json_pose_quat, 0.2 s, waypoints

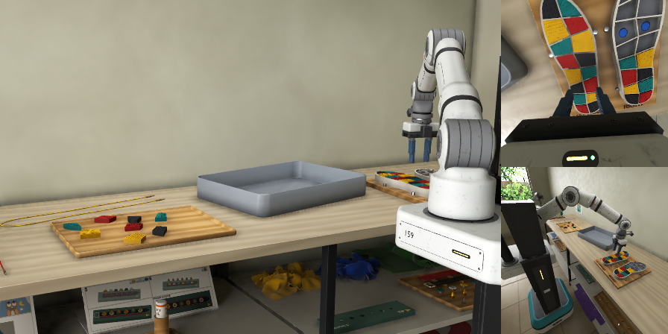R -335 -561 126, 0 -1 -100, -97 23 0, 43. Base. Camera 1155 1017 492, -47 -86 -19, -88 47 1
{"arm": {"position": [-0.335, -0.561, 0.126], "rotation": [0.005, 0.619, -0.786, 0.003], "gripper": 0.043}, "base": [0.000, 0.000, 0.000]}

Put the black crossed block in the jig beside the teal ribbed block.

{"arm": {"position": [-0.312, -0.560, 0.127]}}
